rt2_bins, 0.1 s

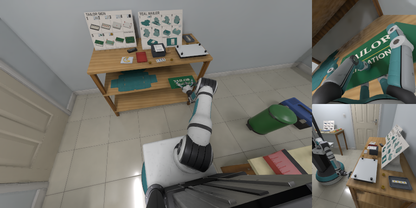R 780 -298 549, 99 -2 -11, -11 0 -99, 32, tips 0 13 128, 86 -28 146, 14 26 156, -13 26 156, -85 -28 147. Base. Head -11 55. Camera 13 170 1364, 56 -11 -82, -20 -98 0

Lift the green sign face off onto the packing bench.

0 129 128 122 128 129 128 228 128 128 128 128 128 128 128 128 128 128 128 128 128 128 128 128 128 128 128 128
